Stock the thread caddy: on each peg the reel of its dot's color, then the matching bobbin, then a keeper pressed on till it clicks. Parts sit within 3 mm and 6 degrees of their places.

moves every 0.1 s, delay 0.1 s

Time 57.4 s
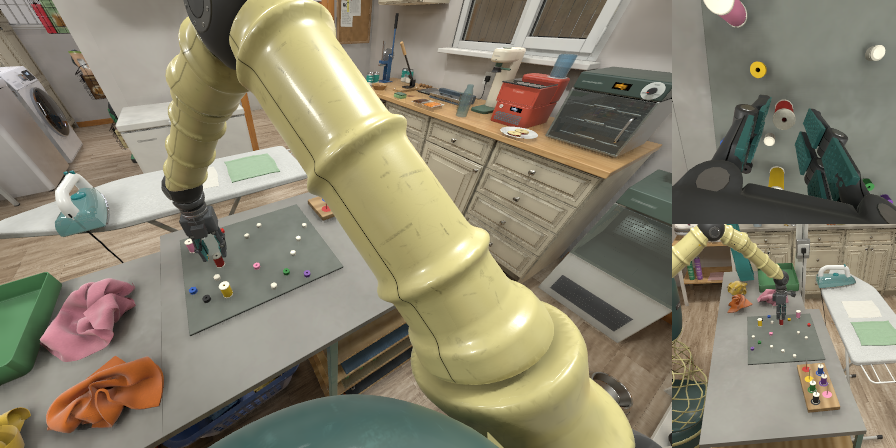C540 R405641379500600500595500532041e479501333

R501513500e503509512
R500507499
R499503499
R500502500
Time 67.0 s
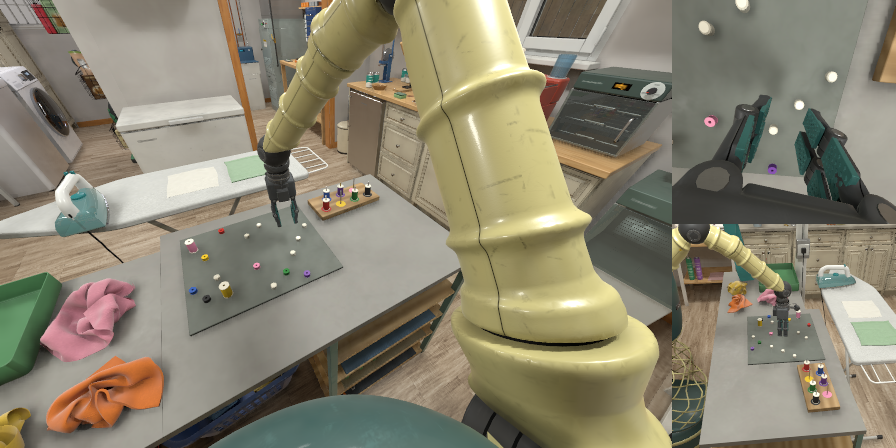C540 R455626401500600501595500532041e519485341

R469505455
R469506456
R468506455
R469506455
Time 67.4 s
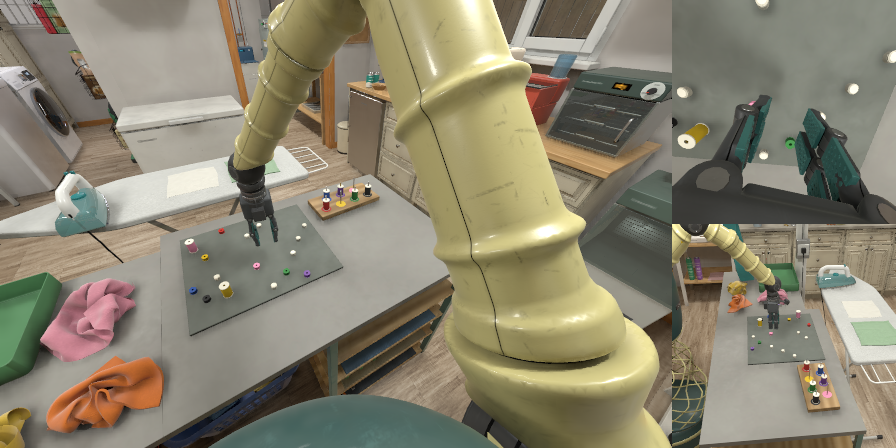C540 R442629382500600501595500533041e506482332

R469505455
R469505455
R471505458e477499482
R473505462
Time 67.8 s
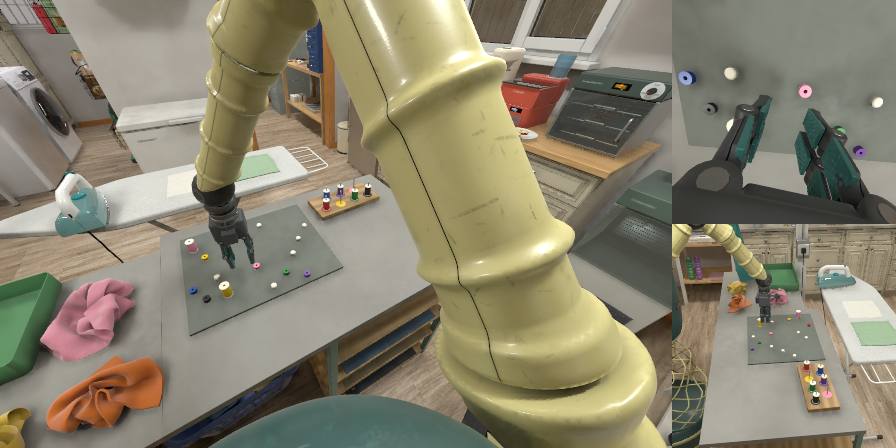C540 R429631362500600501595499533041e494481322

R481503473
R489502484
R494500491
R497500496
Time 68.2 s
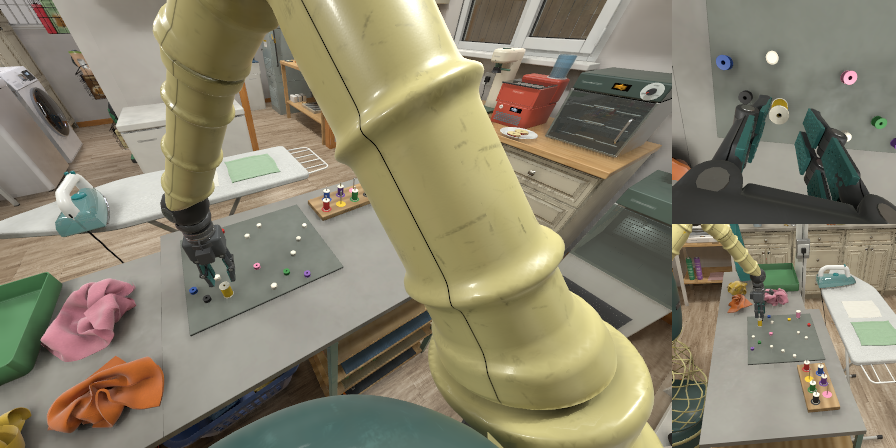C540 R421633352500600500595500532041e489481317

R499500498
hold
hold
hold
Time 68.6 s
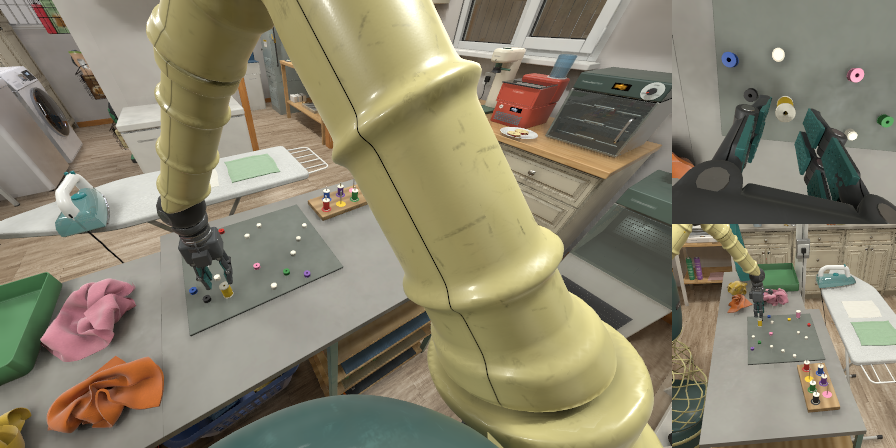C540 R421633351500600500595500532041e489481317

hold
hold
R500500501
R501500501
hold
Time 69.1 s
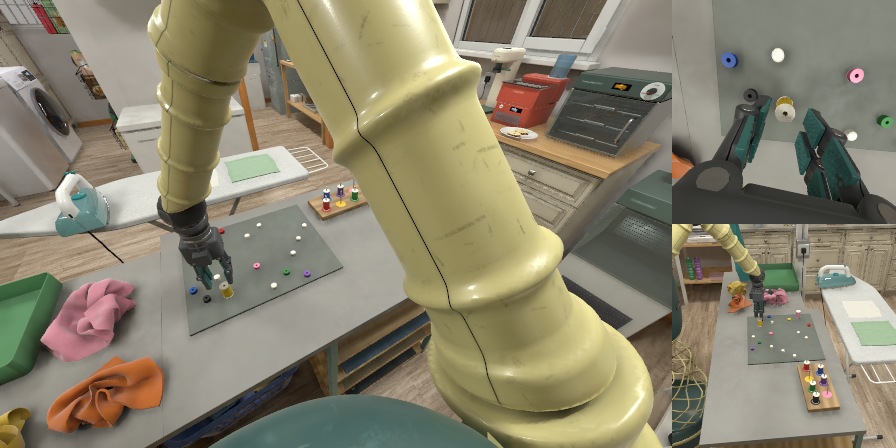C540 R421633351500600500595500533041e489481318

hold
hold
R500510500
R500520500
R500526500
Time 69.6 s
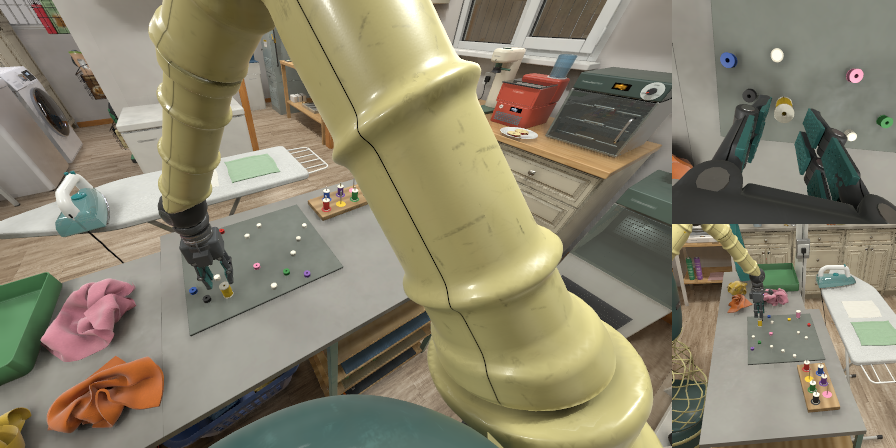C540 R421635351500600500595500532041e487483319

R500526500
R500520500
R500513500
R500507500
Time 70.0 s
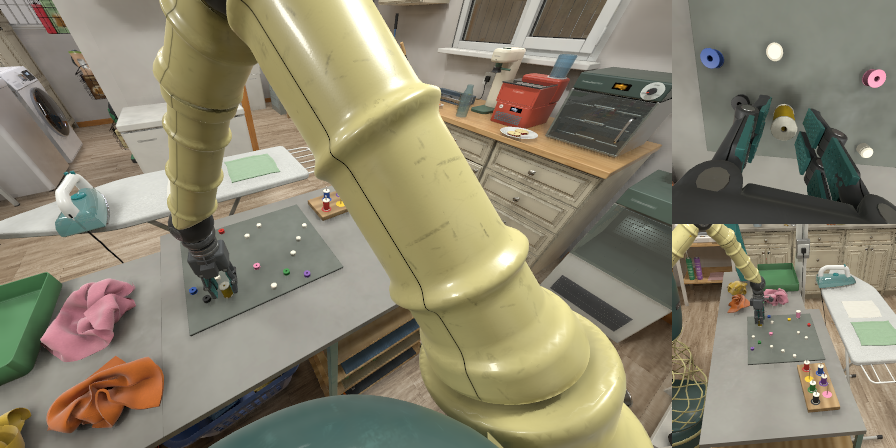C540 R421645351500600500595500533041e482488321

R500504500
hold
hold
hold
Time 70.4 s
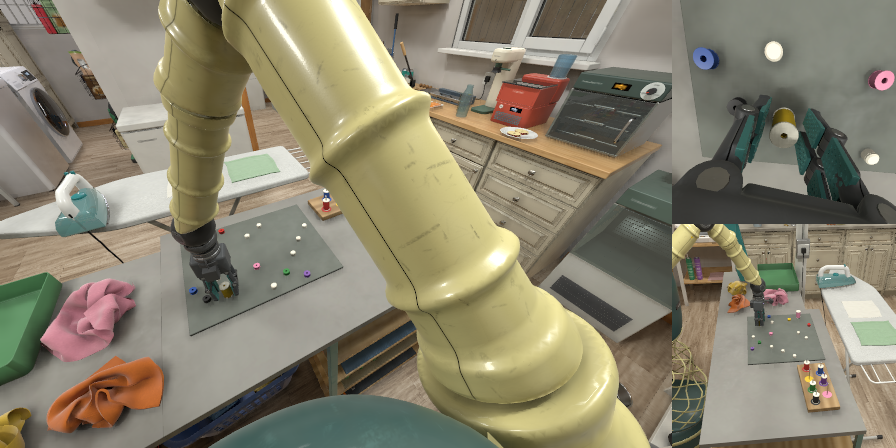C540 R421647351500600500595500532041e481489321

R500499499500500500460
hold
R500500500
hold
hold
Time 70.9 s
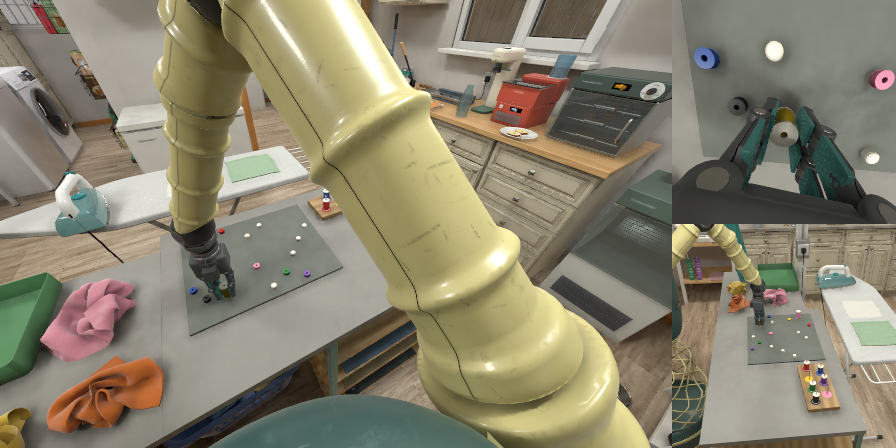C540 R421647351500600500595500532023e481489321

hold
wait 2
R504490504
R509481511
R519478525
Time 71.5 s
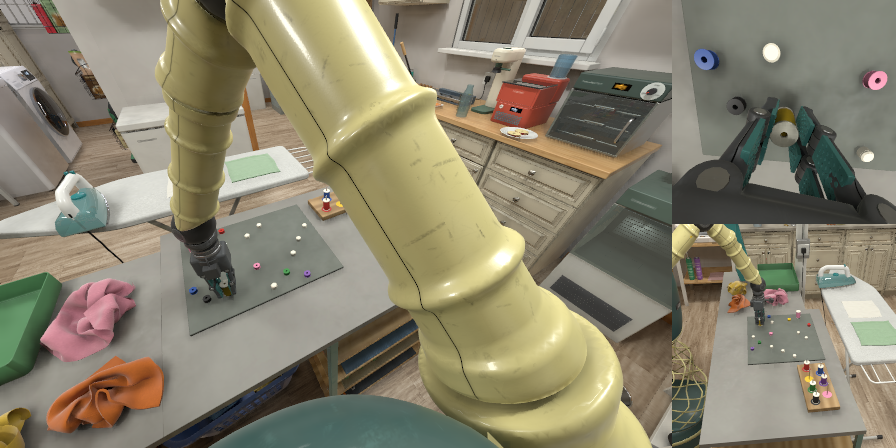C540 R423643354500600500595500532023e485486321

R528483537e534493520
R533487544e537497525
R534490544e534499523
R534489543
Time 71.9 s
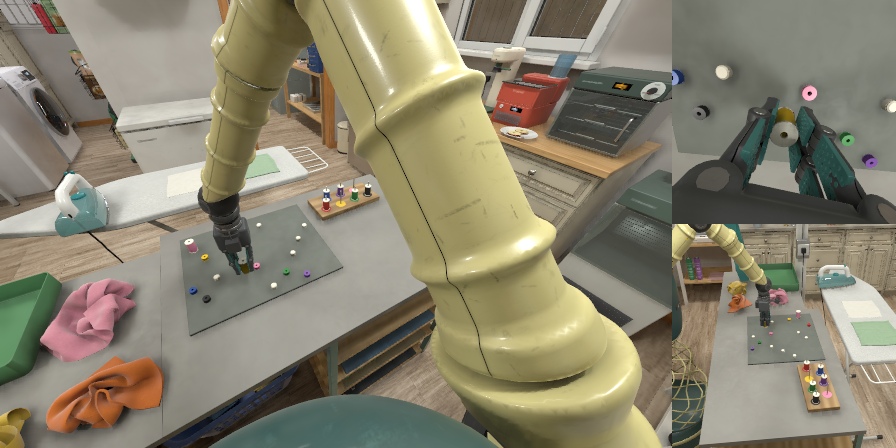C540 R436636371500600499595500533023e500484331

R533489544
R533490544
R533491544
R534490544
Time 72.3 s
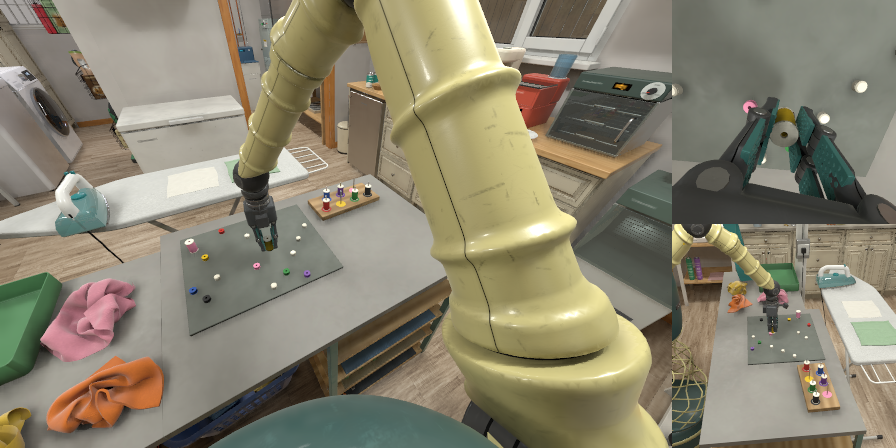C540 R450632390500600500595500533023e514485339

R533490543
R533490544e531507517
R534490545e531509517
R534490544e528509515
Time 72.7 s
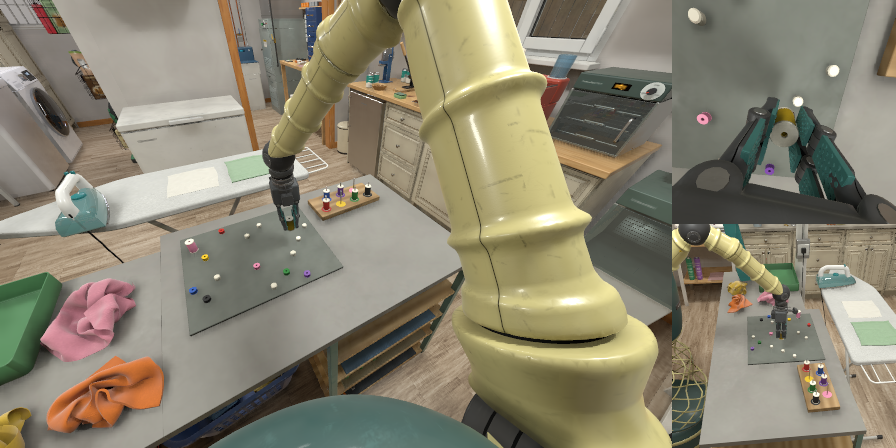C540 R465628409500600500595500533023e528488347

R533490543e525509514
R533490544e525511514
R533491544e523512514
R533490544e522513513
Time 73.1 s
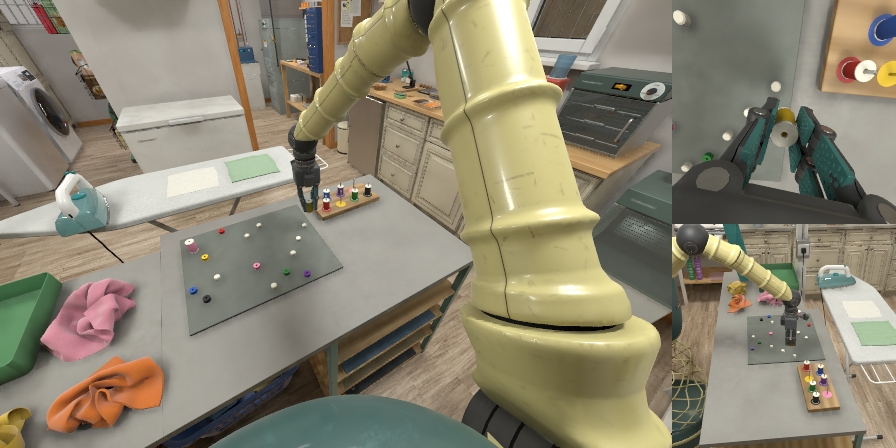C540 R479624429500600499594500533023e539493353

R533490543501501500500e521514513
R533490543e519515513
R533490543e517516514
R532491542e515518514
